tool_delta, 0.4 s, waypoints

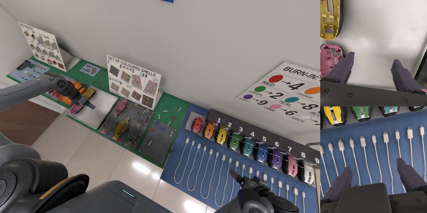R 423 647 -107, 14 94 31, 91 0 -42, 94. L -532 721 336, 1 100 0, 87 0 -49, 77. Base. Head 25 66. Camera 794, 0 91 41, 100 0 0

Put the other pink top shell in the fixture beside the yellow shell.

R500500500 L446400510501499504500 B500500500 E499500
